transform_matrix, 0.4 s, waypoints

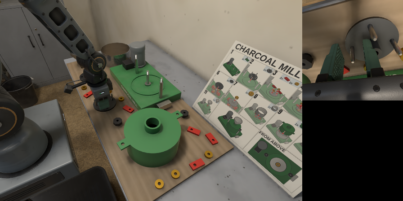R 329 108 55, 1 2 -100, 2 100 2, 33. Base. Camera 243 -420 521, 37 64 -67, 87 -50 1
matrix: -1.000 0.025 0.013 0.329 0.025 0.999 0.024 0.108 -0.012 0.024 -1.000 0.055; gripper: 0.033
base: 0.000 0.000 0.000

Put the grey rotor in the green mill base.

matrix: -1.000 0.025 0.004 0.330 0.025 1.000 0.002 0.110 -0.004 0.002 -1.000 0.066; gripper: 0.034
